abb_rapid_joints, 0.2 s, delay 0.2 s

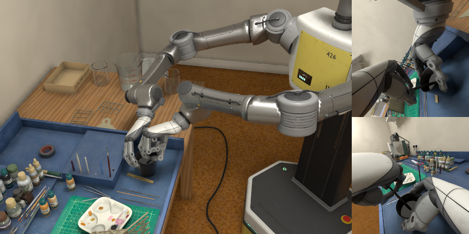R joints 55 54 -60 75 -81 28 -150, 747 -146 59, 0 70 -72, 100 0 0, 64, tips 12 11 134, 24 91 135, 6 91 135, -11 87 131. L joints 94 19 -86 74 -145 65 -120, 757 -101 100, 46 26 -85, -83 46 -31, 0, tips 18 -42 123, 20 -59 124, 7 -48 70, -11 -46 62. Torso joints 603. Camera 1162 696 976, -42 -66 -62, -84 55 -2
T_ROB_R: MoveAbsJ [55.2,54.2,-60.1,75.0,-80.5,28.0,-149.8], vmax, fine, tool0;
T_ROB_R: g_MoveTo 63.9;
T_ROB_R: Set_thumb [12.1,10.7,133.9];
T_ROB_R: Set_index [24.4,90.7,135.3];
T_ROB_R: Set_middle [6.2,91.0,135.5];
T_ROB_R: Set_ring [-11.3,87.5,131.4];
T_ROB_L: MoveAbsJ [93.8,19.1,-86.3,73.9,-145.3,65.0,-119.8], vmax, fine, tool0;
T_ROB_L: g_MoveTo 0.0;
T_ROB_L: Set_thumb [18.3,-42.4,122.7];
T_ROB_L: Set_index [19.8,-58.7,124.1];
T_ROB_L: Set_middle [7.1,-48.0,69.9];
T_ROB_L: Set_ring [-10.8,-45.6,61.8];
Set_torso [603.2];

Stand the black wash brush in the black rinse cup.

T_ROB_R: g_MoveTo 48.8;
T_ROB_R: Set_thumb [10.0,26.7,132.9];
T_ROB_R: Set_index [23.8,82.7,134.5];
T_ROB_R: Set_middle [6.3,86.0,134.4];
T_ROB_R: Set_ring [-11.2,85.7,131.3];
T_ROB_L: g_MoveTo 6.9;
T_ROB_L: Set_thumb [17.1,-34.6,122.7];
T_ROB_L: Set_index [18.7,-66.5,124.1];
T_ROB_L: Set_middle [7.1,-47.4,78.3];
T_ROB_L: Set_ring [-10.7,-44.0,69.3];
